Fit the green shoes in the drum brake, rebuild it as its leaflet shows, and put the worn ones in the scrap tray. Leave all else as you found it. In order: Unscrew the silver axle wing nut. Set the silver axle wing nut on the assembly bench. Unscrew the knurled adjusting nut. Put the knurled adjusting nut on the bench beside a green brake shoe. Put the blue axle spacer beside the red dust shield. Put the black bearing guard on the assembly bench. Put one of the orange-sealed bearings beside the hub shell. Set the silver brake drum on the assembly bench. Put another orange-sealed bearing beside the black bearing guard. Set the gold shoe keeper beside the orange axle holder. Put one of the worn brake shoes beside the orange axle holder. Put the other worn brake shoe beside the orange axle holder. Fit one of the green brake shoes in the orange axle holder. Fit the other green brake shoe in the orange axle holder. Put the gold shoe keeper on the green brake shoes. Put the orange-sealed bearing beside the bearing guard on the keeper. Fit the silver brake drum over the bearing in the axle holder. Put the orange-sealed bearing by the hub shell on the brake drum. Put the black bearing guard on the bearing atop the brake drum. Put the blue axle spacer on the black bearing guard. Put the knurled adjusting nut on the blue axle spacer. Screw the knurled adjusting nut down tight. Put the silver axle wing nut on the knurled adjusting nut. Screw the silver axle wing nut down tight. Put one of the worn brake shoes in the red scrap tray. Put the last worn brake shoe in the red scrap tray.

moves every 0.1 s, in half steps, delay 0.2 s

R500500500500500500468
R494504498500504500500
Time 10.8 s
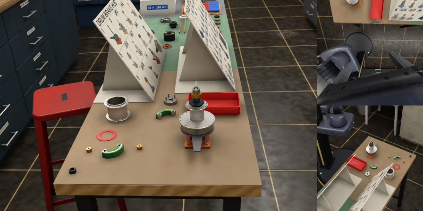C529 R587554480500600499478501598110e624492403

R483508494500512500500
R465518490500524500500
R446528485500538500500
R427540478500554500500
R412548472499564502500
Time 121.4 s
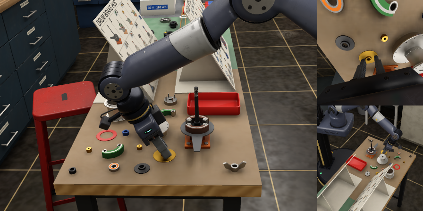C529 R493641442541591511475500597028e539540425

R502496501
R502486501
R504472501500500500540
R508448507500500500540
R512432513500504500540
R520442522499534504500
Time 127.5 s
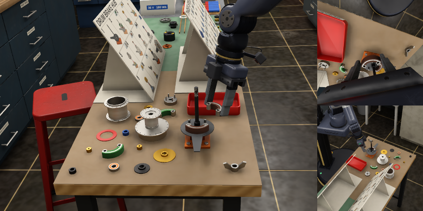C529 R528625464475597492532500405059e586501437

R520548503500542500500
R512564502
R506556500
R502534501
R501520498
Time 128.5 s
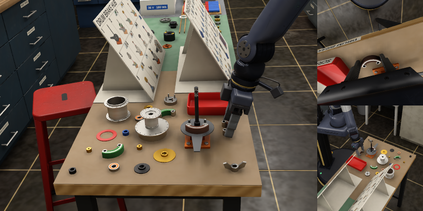C529 R534641465474597503491500400059e578507442

hold
hold
hold
R503496499
R503484499
R500468500500500500503
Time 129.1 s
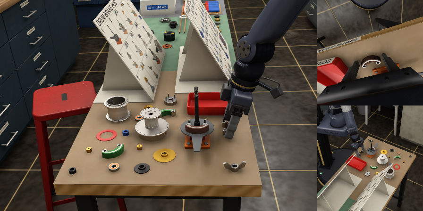C529 R534641465474597502491500400070e578507442

R500440500
R503414499
R503392499
R501386498
R494390494
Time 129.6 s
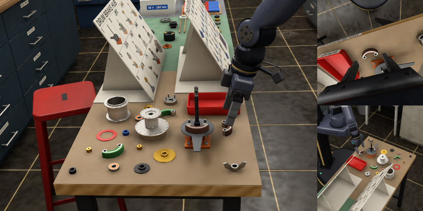C529 R534628465474597503491500400073e587500436

R485402488500494500500
R483436488501468498500
R486470486501436498500
R488488487498416499500
R491492488498408499500
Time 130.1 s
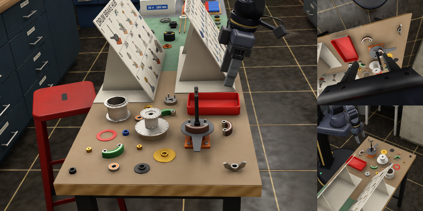C529 R531601462474597499508501400073e602494424

R493494489500406500500
R494494487500404500500
R494494487501402498500
R493496489500404500500
R493496491500406500500
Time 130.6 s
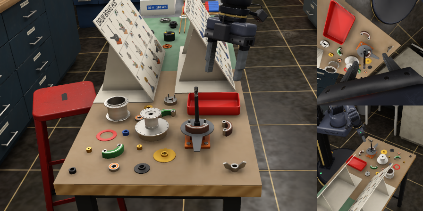C529 R529599459486597479583500444073e594497430

R495496492500406500500
R493498491500404500500
R493498491500402500500
R490498492501404498500
R490500492501404498500
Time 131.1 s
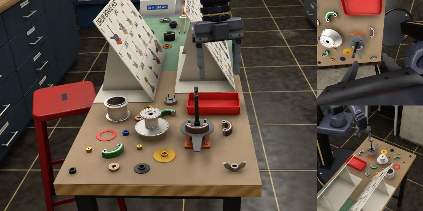C529 R526598457508597475595500532073e585500432

R489500494500406500500
R491500497500406500500
R491502497502404501500
R489502496500406500500
R488502498500404500500
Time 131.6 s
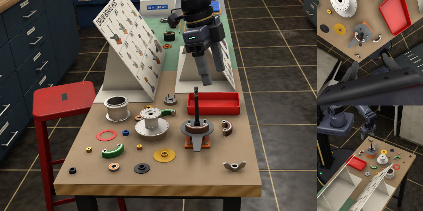C529 R523598455525597492532500595073e579503429

R487504500500404500500
R488504498502404501500
R486504497502406501500
R486504497500404500500
R485506499500404500500
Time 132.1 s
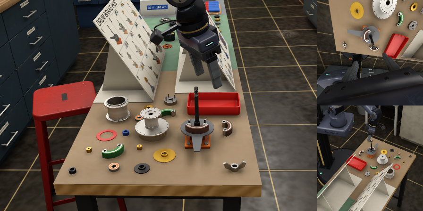C529 R520599455523597512452500588073e579502425

R485508499502406501500
R485514495502412501500
R481540489500446500500
R479570488500482500500
R486588493
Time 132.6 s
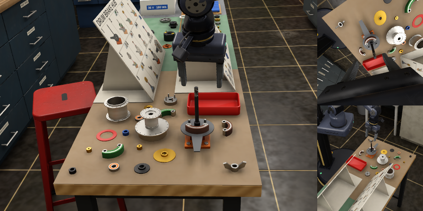C529 R516602454504597526401500517073e583499421

R494590498
R500566500
R502538501
R502518501
hold
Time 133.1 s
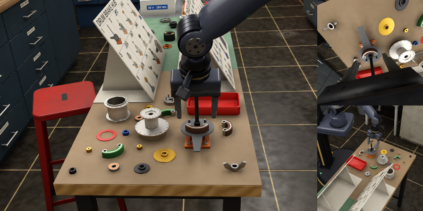C529 R513624452503597526400500509073e570507424

hold
hold
R503508499
R503518499
R502524501
R500524500
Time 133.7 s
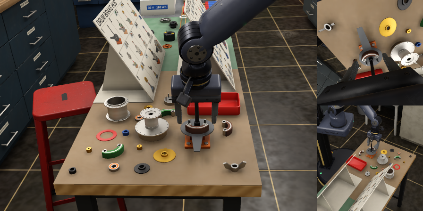C529 R513627452502597526400500509073e568508424

R502518501
R502510501
hold
hold
R500500500500500500460
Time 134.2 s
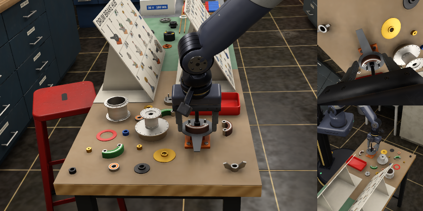C529 R513632452502597526400500509073e566510425

R500500500500500500460
R502500501500500500460
R502498501500500500460
R502498501500500500490
R500498500500500500490
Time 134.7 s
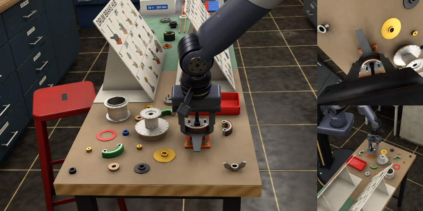C529 R513632452503597526400500509059e565510425

R500500500500500500490
hold
R502498501
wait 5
R503488499
R503478499
R503468499
R505462498500496500500
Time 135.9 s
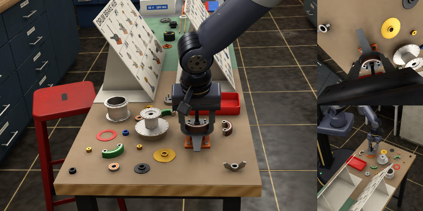C529 R513629452502597526400500509059e567509424

R515472488500478500500
R529488479500458500500
R544498467500436500500
R554506458500422500500
R551520459500422500500
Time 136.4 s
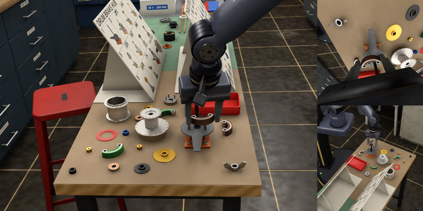C529 R519624447495597525402500479059e576502421

R541534468500436500500
R525552479500462500500
R512566490
R503554497
R503536499500500500500
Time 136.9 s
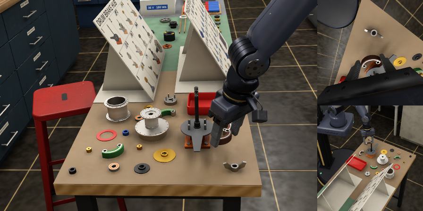C529 R528633440483597520423500436059e579501420

R502518501
R502510501
hold
hold
R500502500500500500510
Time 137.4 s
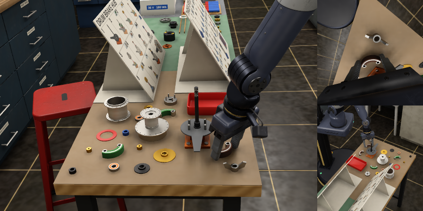C529 R528641440483597520423500436059e571506422

R500500500500500500511
hold
R501496503
R502486501
R500472500500500500503
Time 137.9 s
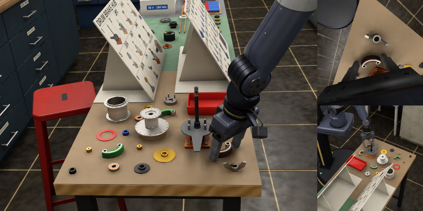C529 R528641440483597520423500436070e571506422

R498450499
R489434500
R464444504500502500500
R436464506500504500500
R410482508500506500500
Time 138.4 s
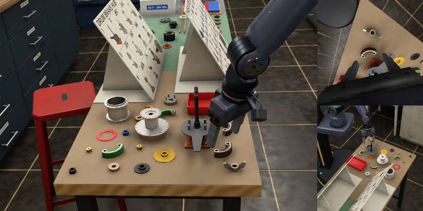C529 R524628440483596520423500437073e580500420

R395494509500508500500
R386498510500508500500
R386498510500506500500
R388498508500506500500
R388498508499508502500
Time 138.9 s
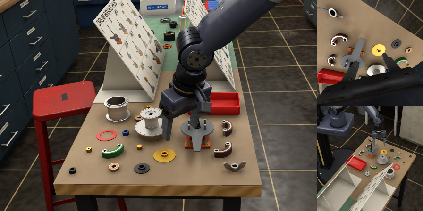C529 R495626442485597521419501442073e565510421

R388498510499508502500
R392498510499506502500
R406500508501506503500
R428504506
R458512504499502502500
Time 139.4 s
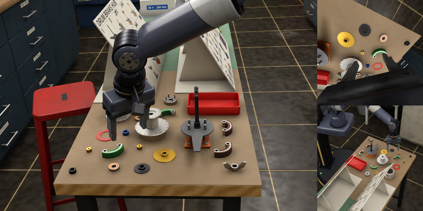C529 R466626445487597522415500447073e547527422

R482518502
R495512502
R500504500502500501500
hold
hold
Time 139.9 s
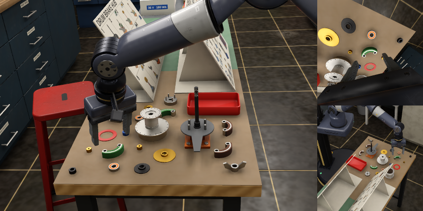C529 R459630445487597522414500448073e543534422

R502512501
R502528501
R504542501
R504546501
R504536501
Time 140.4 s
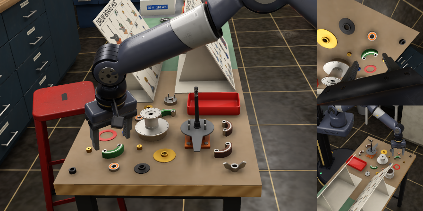C529 R459636445487597522414500448073e541537422

R502520501
R502508501
hold
hold
R503498499499500502460
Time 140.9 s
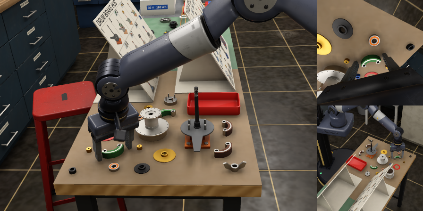C529 R460641445487597522414500448073e540539423

R503498499499500502460
R500498500500500500460
R500498500500500500460
R502498501500500500490
R502498501500500500490
R502498501500500500490
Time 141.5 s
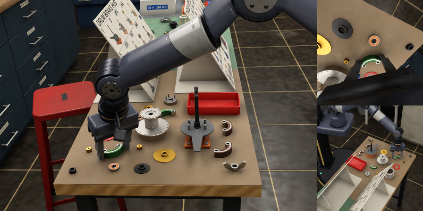C529 R460641445486597522414500448060e540539423

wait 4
R502486501
R503472499
R509448499
R520432497500502500500
R547434494500514500500
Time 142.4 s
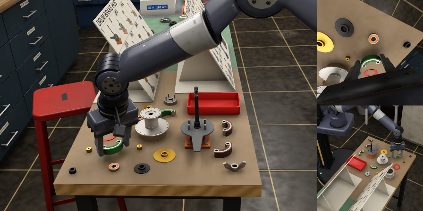C529 R460636445486597522414500448060e542536423

R574450489498528499500
R595470485498536499500
R611486483501540498500
R617492483501542498500
R619492484500542500500
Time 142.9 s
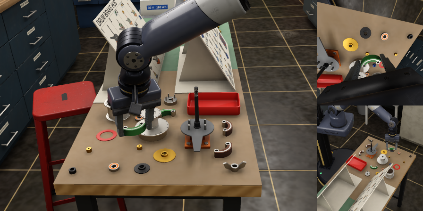C529 R481624442492597525404499472060e555518420

R611492487498540499500
R603494497499538497500
R578496524501528498500
R554498550501516498500
R530504558
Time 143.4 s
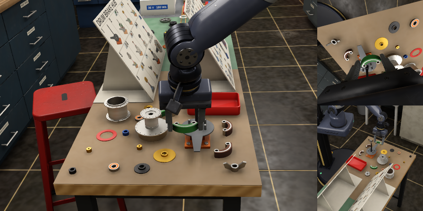C529 R507622440501597526400500504060e568508418

R512512553500502500500
R505520534
R502522513
R501514503
hold
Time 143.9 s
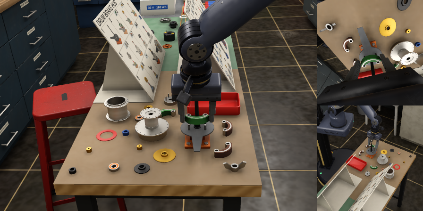C529 R513626452502597526400500509060e569507424

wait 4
R500500500
hold
hold
hold
R502504501
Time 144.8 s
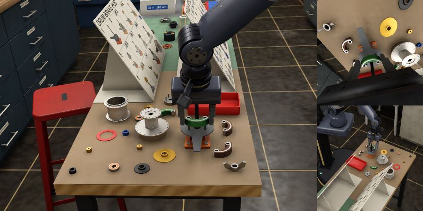C529 R513627452502597526400500509060e568508424

R502510501
R500512500
R500514500
R502514501
R502514501
R500510500
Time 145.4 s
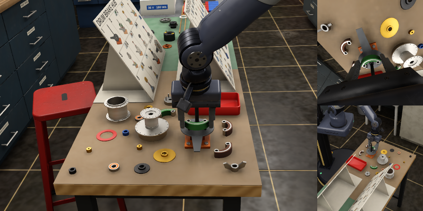C529 R513629452502597526400500509060e567509424

R500508500
hold
hold
R502502501500500500510
R502500501500500500511
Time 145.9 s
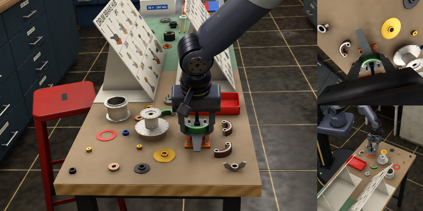C529 R513632452502596526400500509060e565510425

hold
R500496500
R500486500
R501474498
R502460490
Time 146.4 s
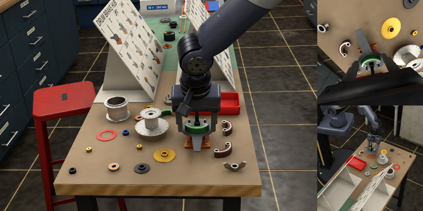C529 R512631452503596526400500509071e566510424

R501456481500500500503
R497470463
R493488449498502499500
R493496461498512499500
R492498486499526502500
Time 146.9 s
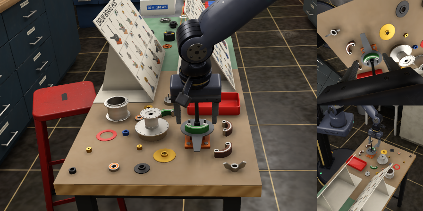C529 R512623444503597526400500510074e570506420

R490498509499550502500
R490498526498574499500
R488498545498588499500
R485496558500592500500
R484494562500594500500
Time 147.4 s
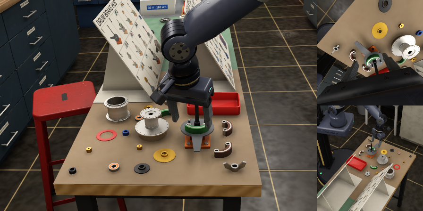C529 R508622448515597520420500560074e564511423

R483494560500594500500
R481496559500594500500
R481496559499592502500
R480496561499594502500
R478494560500594500500
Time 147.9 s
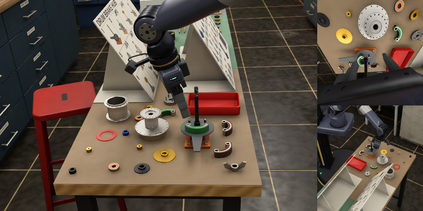C529 R503621464526597501497500600074e557521437

R478494560500594500500
R477496558499592502500
R478500556499592502500
R477506551500590500500
R482522544500572500500
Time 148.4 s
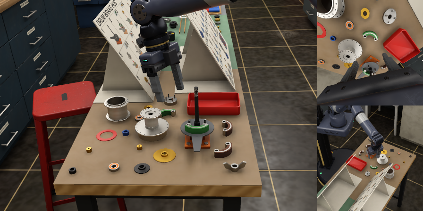C529 R497620479518597481571500571074e554530449

R488538534499546502500
R492540521499524502500
R497530508502508501500
R500514500
R501502498
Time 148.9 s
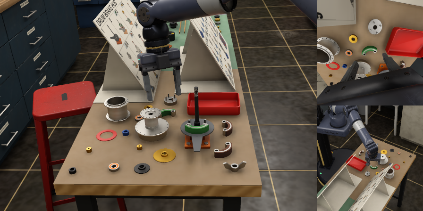C529 R493629489508596475596500529074e553540458

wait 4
R503498499
hold
hold
R503512499
R501530496500498500500
R501544496
